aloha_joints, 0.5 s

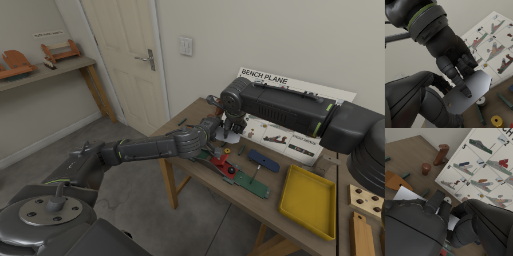R joints 100 -4 -102 68 86 -79 84, 537 112 974, -32 9 -94, 92 -18 -33, 0, tips 14 35 101, 19 50 104, 5 45 105, -8 36 45, -19 35 43. L joints 41 50 -53 130 3 -70 72, 541 150 975, 53 -12 -84, -84 -3 -53, 48, tips 13 -9 105, 20 -69 106, 5 -69 105, -8 -34 56, -18 -33 51. Torso joints 698. Base. Camera 128 41 1374, 65 35 -67, 47 -88 0
[0.721, 0.876, -0.930, 2.266, 0.056, -1.216, 1.255, 0.59, 0.013, -0.009, 0.105, 0.020, -0.069, 0.106, 0.005, -0.069, 0.105, -0.008, -0.034, 0.056, -0.018, -0.033, 0.051, 1.745, -0.068, -1.775, 1.183, 1.507, -1.380, 1.475, 0.00, 0.014, 0.035, 0.101, 0.019, 0.050, 0.104, 0.005, 0.045, 0.105, -0.008, 0.036, 0.045, -0.019, 0.035, 0.043, 0.698, 0.000, 0.000, 0.000]

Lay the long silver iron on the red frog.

[0.721, 0.876, -0.930, 2.266, 0.056, -1.217, 1.255, 0.31, 0.014, -0.027, 0.103, 0.020, -0.061, 0.104, 0.005, -0.059, 0.103, -0.008, -0.034, 0.053, -0.018, -0.033, 0.049, 1.746, -0.066, -1.774, 1.185, 1.507, -1.379, 1.475, 0.00, 0.016, 0.044, 0.098, 0.019, 0.046, 0.103, 0.004, 0.026, 0.091, -0.008, 0.037, 0.046, -0.018, 0.035, 0.043, 0.698, 0.000, 0.000, 0.000]
